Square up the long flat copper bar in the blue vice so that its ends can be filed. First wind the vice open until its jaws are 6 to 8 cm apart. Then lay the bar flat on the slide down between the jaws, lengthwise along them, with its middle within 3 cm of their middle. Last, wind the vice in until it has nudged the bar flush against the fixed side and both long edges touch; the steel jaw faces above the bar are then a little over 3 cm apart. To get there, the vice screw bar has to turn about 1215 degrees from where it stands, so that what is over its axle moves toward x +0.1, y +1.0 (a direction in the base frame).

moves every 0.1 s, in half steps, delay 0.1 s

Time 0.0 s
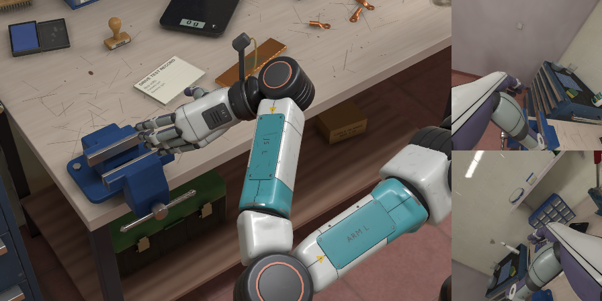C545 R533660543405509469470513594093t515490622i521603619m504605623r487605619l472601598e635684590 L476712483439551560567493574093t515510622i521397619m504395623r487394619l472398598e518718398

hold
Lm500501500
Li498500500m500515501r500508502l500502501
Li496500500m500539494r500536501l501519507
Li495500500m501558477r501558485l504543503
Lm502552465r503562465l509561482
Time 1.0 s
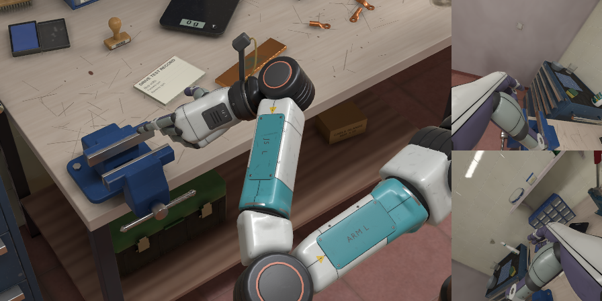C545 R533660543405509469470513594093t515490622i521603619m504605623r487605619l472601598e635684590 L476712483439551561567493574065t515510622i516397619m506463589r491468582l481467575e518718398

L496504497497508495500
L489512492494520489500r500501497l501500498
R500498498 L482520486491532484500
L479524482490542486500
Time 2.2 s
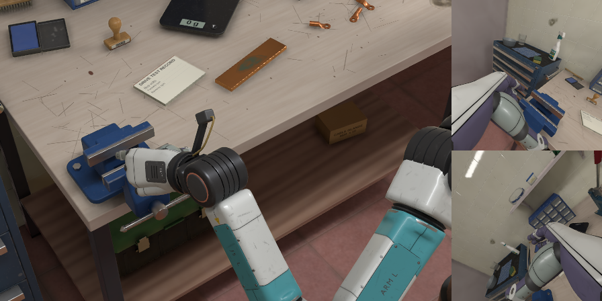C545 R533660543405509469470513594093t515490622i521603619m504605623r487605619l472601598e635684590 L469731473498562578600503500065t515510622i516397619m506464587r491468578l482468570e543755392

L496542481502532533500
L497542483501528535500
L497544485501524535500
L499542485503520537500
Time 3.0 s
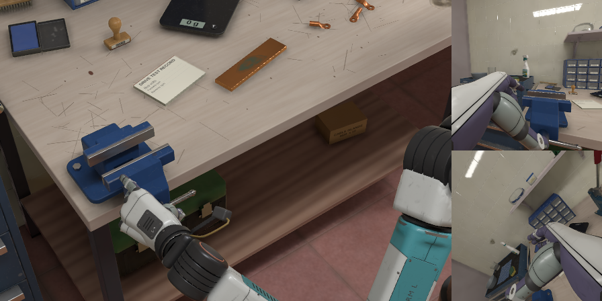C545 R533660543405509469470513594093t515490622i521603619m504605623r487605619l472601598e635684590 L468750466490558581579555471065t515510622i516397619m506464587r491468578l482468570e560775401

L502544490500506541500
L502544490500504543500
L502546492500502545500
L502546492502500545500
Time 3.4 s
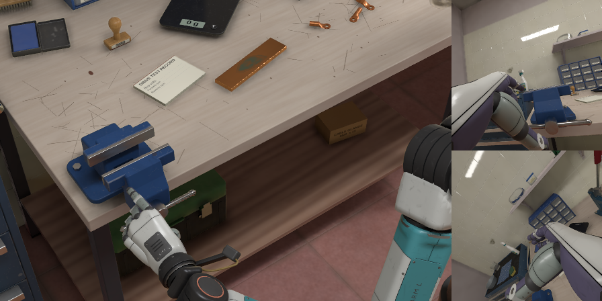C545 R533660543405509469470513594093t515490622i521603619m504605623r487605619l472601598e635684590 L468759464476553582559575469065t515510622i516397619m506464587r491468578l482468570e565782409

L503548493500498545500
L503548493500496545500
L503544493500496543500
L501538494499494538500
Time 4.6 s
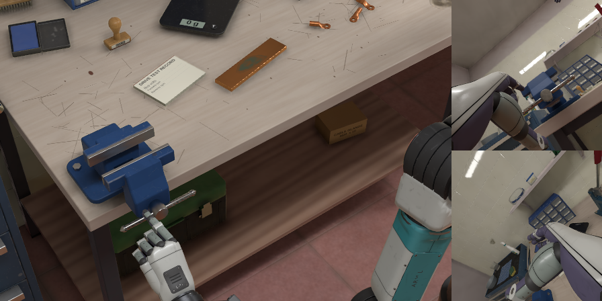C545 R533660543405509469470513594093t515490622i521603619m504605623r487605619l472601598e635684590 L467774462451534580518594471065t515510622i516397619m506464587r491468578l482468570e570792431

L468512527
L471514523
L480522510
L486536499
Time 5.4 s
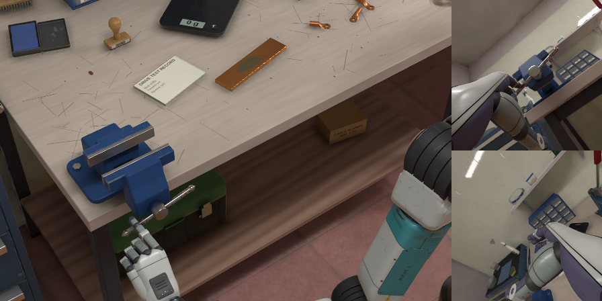C545 R533660543405509469470513594093t515490622i521603619m504605623r487605619l472601598e635684590 L460788468450533580517594472069t515510622i513389615m506464587r491468578l482468570e563791436

L574548549i504510505
L586512559i506511505
L581470556i506509504e582512518
L567440545i507506503
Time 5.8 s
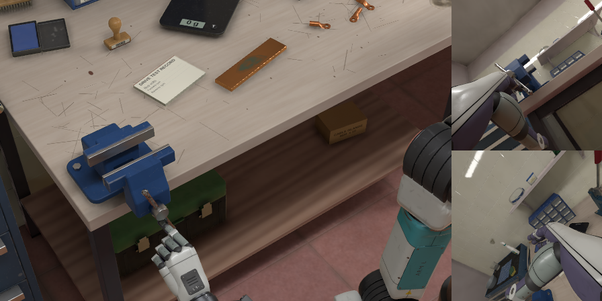C545 R533660543405509469470513594093t515490622i521603619m504605623r487605619l472601598e635684590 L475795478450534580519594472064t515510622i511398618m506464587r491468578l482468570e576795443

L539416528i507501501
L512400511i506494499
R502500500 L482404488i504488497
L455418469i502482496
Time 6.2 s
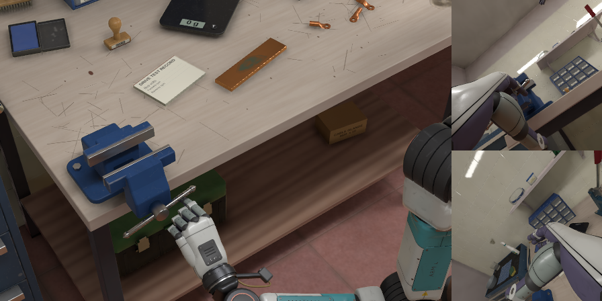C545 R533660543405509469470513594093t515490622i521603619m504605623r487605619l472601598e635684590 L481778481451534580519594471057t515510622i518413623m506464587r491468578l482468570e586795443

L434448453i500479494
L421480444i498477493
L425518445i496481492
L436548453i494484493
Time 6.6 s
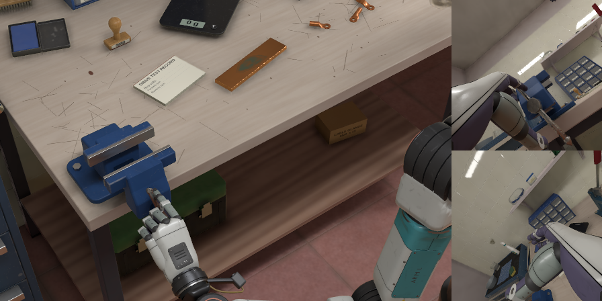C545 R533660543405509469470513594093t515490622i521603619m504605623r487605619l472601598e635684590 L467771471451534580517594470064t515510622i523398620m506464587r491468578l482468570e571793436

L461576470i493491495
L487592485i491498498
L519590510i491507502
L547580529i494515507
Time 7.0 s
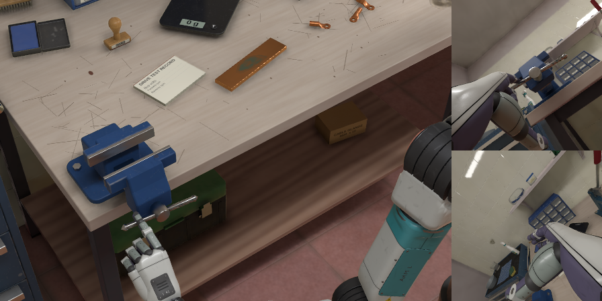C545 R533660543405509469470513594093t515490622i521603619m504605623r487605619l472601598e635684590 L461788467450533580516594471075t515510622i516377608m506464587r491468578l482468570e563791436

L571552546i500518509
L587520557i503521511
L588478562i504523509
L573442553i505520507e576504498
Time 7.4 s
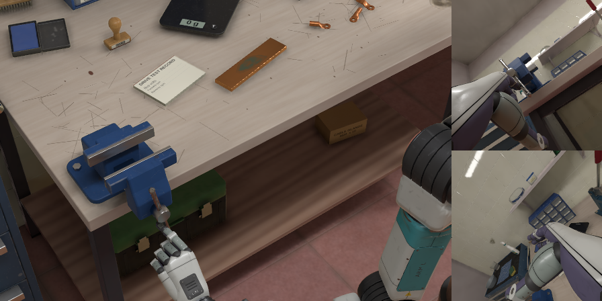C545 R533660543405509469470513594093t515490622i521603619m504605623r487605619l472601598e635684590 L475796475450534580520594473067t515510622i511393616m506464587r491468578l482468570e576795443

L545418533e547498466
L517404509i504503501
L486404489i503495500
L459416472i502487499
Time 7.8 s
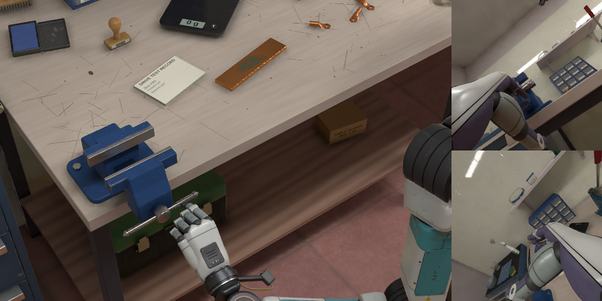C545 R533660543405509469470513594093t515490622i521603619m504605623r487605619l472601598e635684590 L482779480451535580519594471052t515510622i517422622m507464587r491468578l482468570e587795439

L434444453i500482498
L420478442i498480497
L420518442i496481496
L430550450i494484496
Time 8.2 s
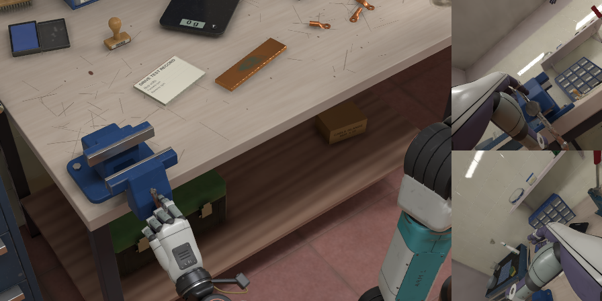C545 R533660543405509469470513594093t515490622i521603619m504605623r487605619l472601598e635684590 L469771471451534580516594470058t515510622i522411622m507464587r491468578l482468570e573793432

L453574467i493490497
L481590484i493499499
L513594505i493506501
L542586526i495513504
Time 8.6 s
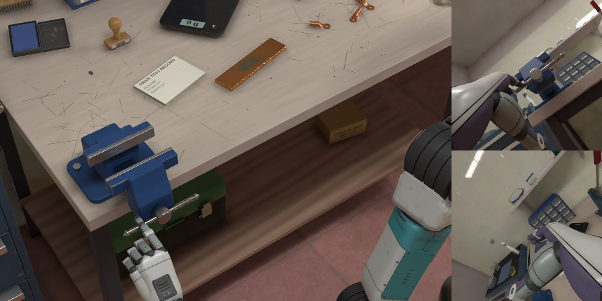C545 R534660543405509469470513594093t515490622i521603619m504605623r487605619l472601598e635684590 L462786466451533580516594471070t515510622i517387615m507464587r491468578l482468570e564791433

L565560543i498518506
L579528554i503521507e581516524
L579492554i503520507
L567468545i504516505
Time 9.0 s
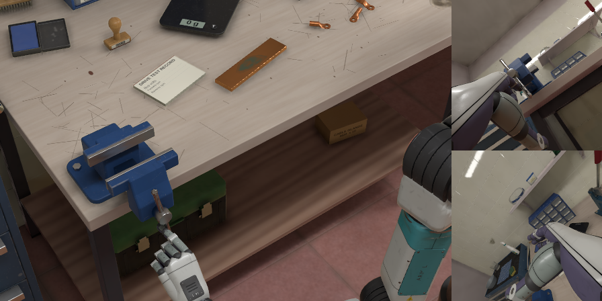C545 R533660543405509469470513594093t515490622i521603619m504605623r487605619l472601598e635684590 L475795474450533580519594472065t515510622i511397617m507464587r491468578l482468570e576794439

L545454533
L527452519i503501500
L514468511i503496500
Li503493499
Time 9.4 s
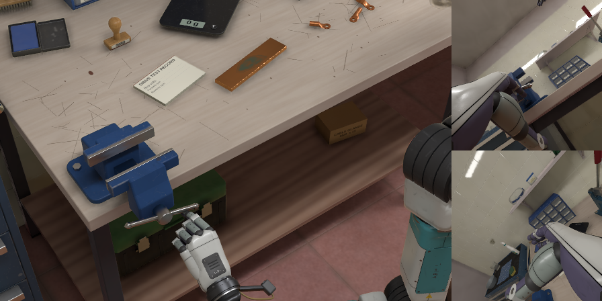C545 R533660543405509469470513594093t515490622i521603619m504605623r487605619l472601598e635684590 L483787480450534580518594471056t515510622i514414622m507464587r491468578l482468570e587795441

Li503493499
Li502494499
hold
hold
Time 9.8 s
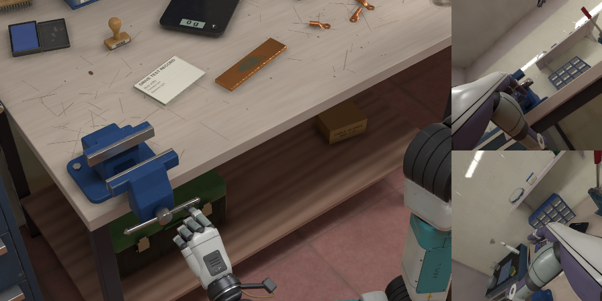C545 R533660543405509469470513594093t515490622i521603619m504605623r487605619l472601598e635684590 L483786480451534580518594471059t515510622i517409621m507464587r491468578l482468570e588795441

Li501495499
hold
Li500495499
Li500496500
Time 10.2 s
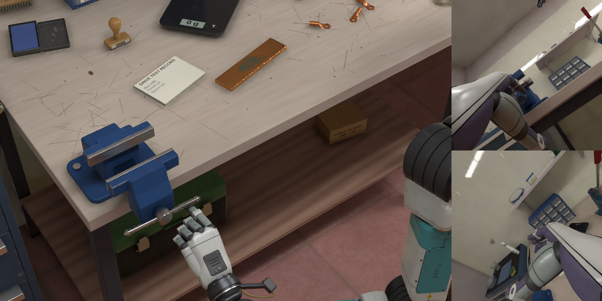C545 R533660543405509469470513594093t515490622i521603619m504605623r487605619l472601598e635684590 L483786480451534580518594471060t515510622i517407621m507464587r491468578l482468570e588795441

hold
Li499497499
L502498498t500499500i499500500
L510500480t500495500i498500500
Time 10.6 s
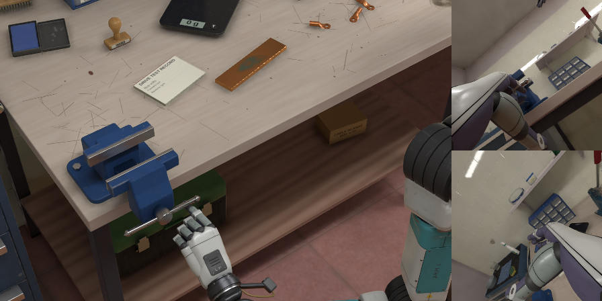C545 R533660543405509469470513594093t515490622i521603619m504605623r487605619l472601598e635684590 L484786480451534580518594471060t515510622i517406621m507464587r491468578l482468570e588795441

L524504458t500492500i499502501
L552498471489506502500t500490500i499506501e543488447
L578486505474512507500t500489500i500509502e560478420
L583474545464516509500t500489500i500504501e553464394
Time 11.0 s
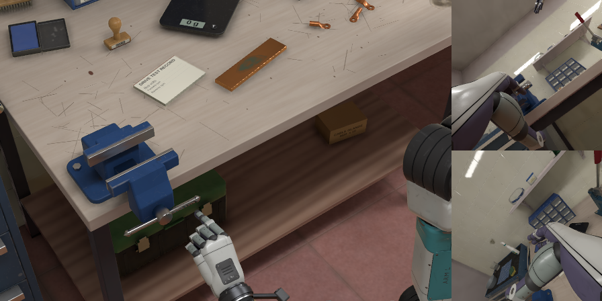C545 R533660543405509469470513594093t515490622i521603619m504605623r487605619l472601598e635684590 L492786475453538579515592465050t515501622i515409622m507464587r491468578l482468570e593794435

L573470575456518508500t500489500i500502500e516448363
L555472594453520501500t500497500i500503500e455436353
L537476603452520497500t500499500e396442384
L522476606454518493500t500501500e363462441
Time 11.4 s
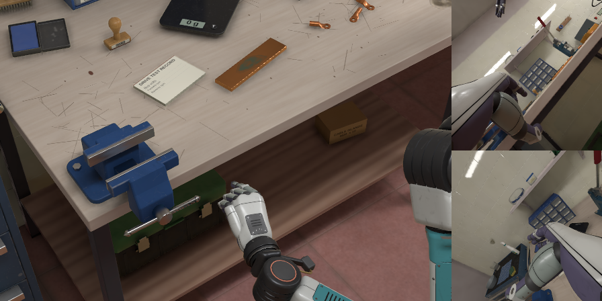C545 R533660543405509469470513594093t515490622i521603619m504605623r487605619l472601598e635684590 L508780495463566566505572430038t515492622i515415622m507464587r491468578l482468570e589780402

L511476604459512492500t500499500e348482495
L499478602458504494500t500497500e356506552
L493478600458496494500e367520599
L489476600458488496500e377518629
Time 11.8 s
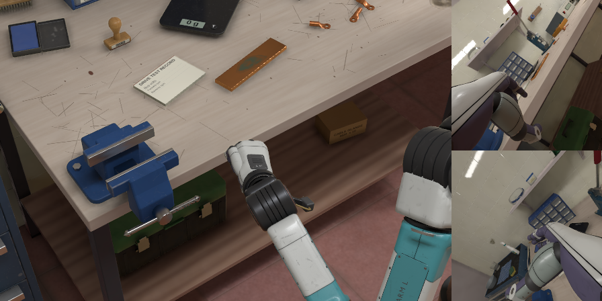C545 R533660543405509469470513594093t515490622i521603619m504605623r487605619l472601598e635684590 L509777514470584546503549413036t515490622i515415623m507464587r491468578l482468570e565779404

L489480600458482498500e390510648
L489482600461476503500e410500662
L491482600462472507500e433490670
L494484603464468509500
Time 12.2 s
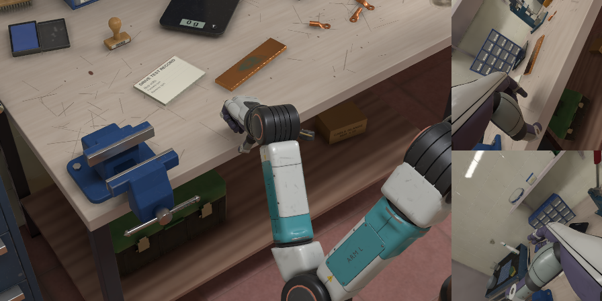C545 R533660543405509469470513595093t515490622i521603619m504605623r487605619l472601598e635684590 L507774535466593513518520404034t515489622i515416623m507464587r491468578l482468570e541782436

L496488605465464514500
L496492603468462520500
L495496601471460525500
L495502599475460526500
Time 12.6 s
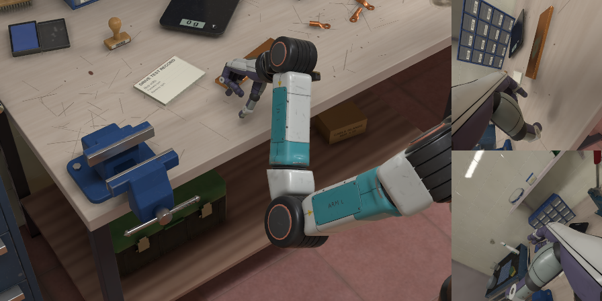C545 R533660543405509469470513595093t515490622i521603619m504605623r487605619l472601598e635684590 L505772557457588478544499410034t515489622i515416623m507464587r491468578l482468570e534775473

L496506597476462528500
L497510591480466529500
L499512581482470529500
L500510565485476528500e541438583
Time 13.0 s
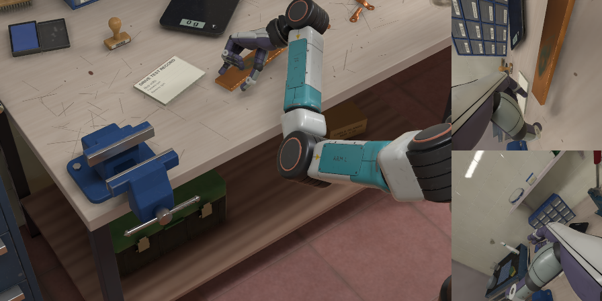C545 R533660543405509469470513594093t515490622i521603619m504605623r487605619l472601598e635684590 L504773579451569447571497430034t515489622i515416623m507464587r491468578l482468570e543759507

L498506551489482526500e532440567
L497504528493490517500e521460541
L498504510e508486512
L500502500
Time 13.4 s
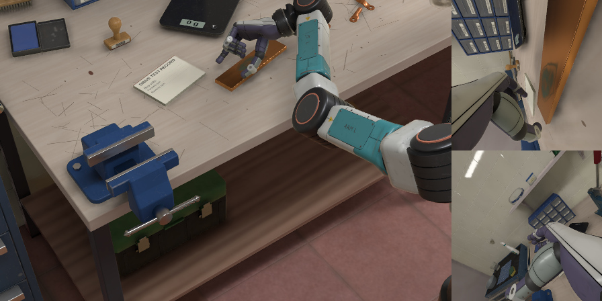C545 R533660543405509469470513594093t515490622i521603619m504605623r487605619l472601598e635684590 L503773586447558438577502437034t515489622i515416623m507464587r491468578l482468570e548749518

hold
hold
hold
L495512493e491502492
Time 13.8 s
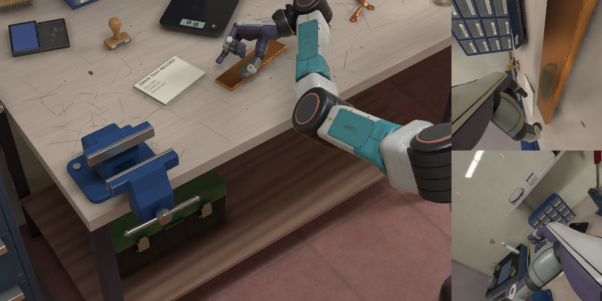C545 R533660543405509469470513594093t515490622i521603619m504605623r487605619l472601598e635684590 L503773586447559438577502436034t515489622i515416623m507464587r491468578l482468570e548750517

L492524488e484504487
L494528491e486504489
L495524495e491504492
L498518498e495502495
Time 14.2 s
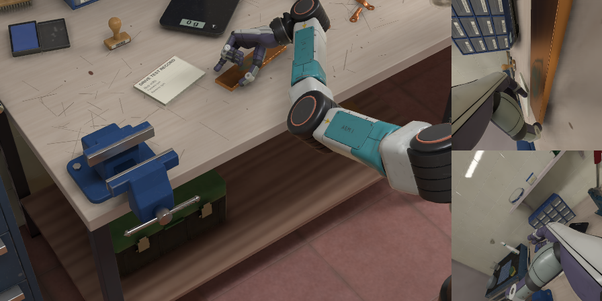C545 R533660543405509469470513594093t515490622i521603619m504605623r487605619l472601598e635684590 L502778584447559438577502436034t515489622i515416623m507464587r491468578l482468570e546750515

L500514498e496500497
L500508498e498498500
hold
Lt504500500
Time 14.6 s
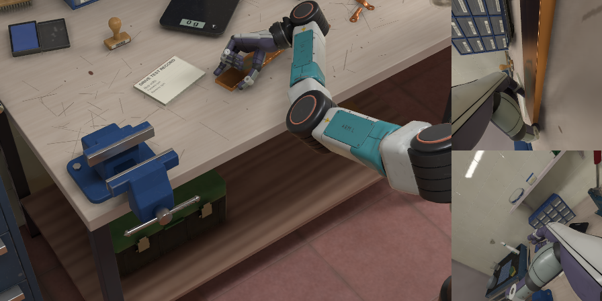C545 R533660543405509469470513594093t515490622i521603619m504605623r487605619l472601598e635684590 L502781584448559438577502436034t512489622i515416623m507464587r491468578l482468570e545750515

hold
Lt504501500i500507500
Lt503498500i499510500
Lt503496500
Li500507500
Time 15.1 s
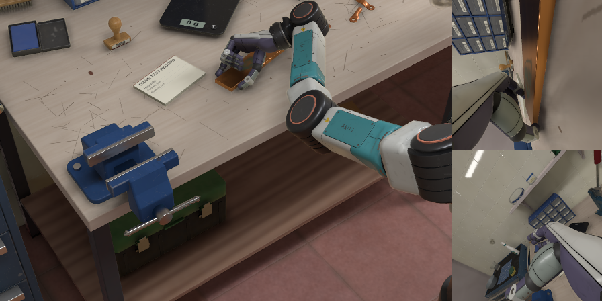C545 R533660543405509469470513594093t515490622i521603619m504605623r487605619l472601598e635684590 L502781584448559438577502436031t512488621i515422623m507464587r491468578l482468570e545750515

Li501500500
Lt503500500i500501500
Lt504491499i501511499m500500498r500501498l501500499
Lt504482497i502522497m500502496r500501496l501501496
Lt505475495i503527495m500502496l502501496
L498500500m500502496r500501496l502501496
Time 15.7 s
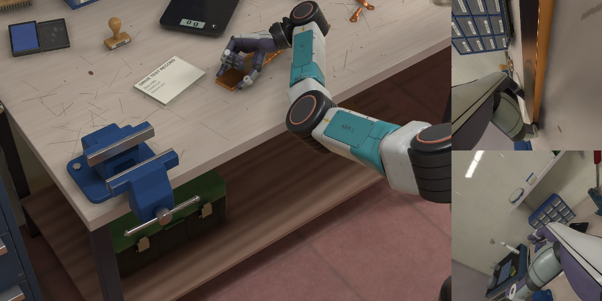C545 R533660543405509469470513594093t515490622i521603619m504605623r487605619l472601598e635684590 L502781584448559438577502436026t512486622i515425623m507465584r491469576l482468568e545750515

Lt505473493i504527494m500502496r500501496l502500496
L500498500m500501496r500501496l501501496
L500494498502500502500m500501496r500501496l501501496
L500492500499500504500m500501496r500501496l501501496
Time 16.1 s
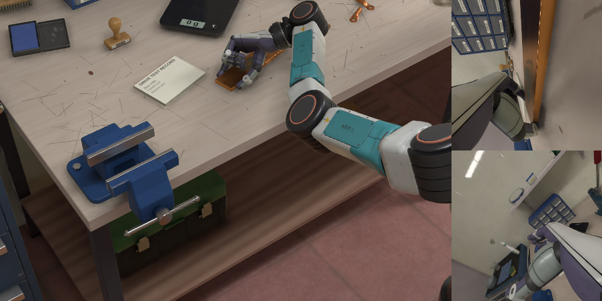C545 R533660543405509469470513594093t515490622i521603619m504605623r487605619l472601598e635684590 L502780584448559438577502436024t513485622i515426623m507467579r491470572l483469563e545750515

L500488500495500505500m500501496r500501496
L502482500493500507500t503474493m500501496r500501496l500500497
L502480502493500507500m500501496r500501496
L502484502
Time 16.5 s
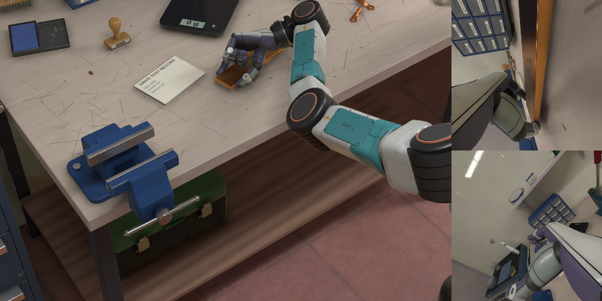C545 R533660543405509469470513594093t515490622i521603619m504605623r487605619l472601598e635684590 L502778583445554436577502436023t514485622i516426623m507468575r492472568l484470559e545749516

L502490500m500500497r500500496l500499499
Le494494499
hold
Lm500499498r500499497
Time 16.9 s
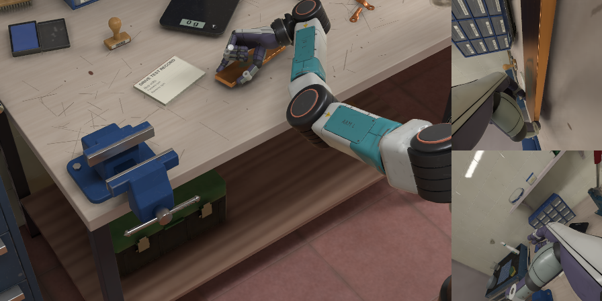C545 R533660543405509469470513594093t515490622i521603619m504605623r487605619l472601598e635684590 L502777584445553435577502436023t514485622i516426623m507468571r492472565l483469557e545748517

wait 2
L502494500
hold
L502494498
L502496498
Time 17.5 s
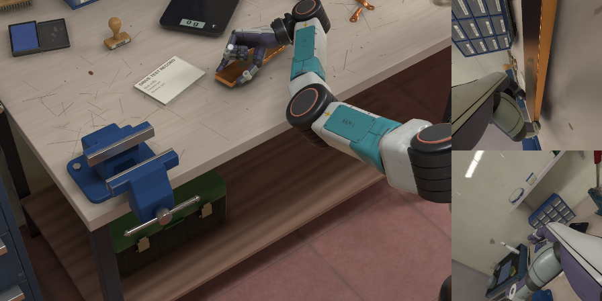C545 R533660543405509469470513594093t515490622i521603619m504605623r487605619l472601598e635684590 L502777584445553435577502436024t514485622i516426623m507467570r492471564l483469556e545747517

hold
hold
L500486498495500507500e497490504
L500478492488500512500e495482505
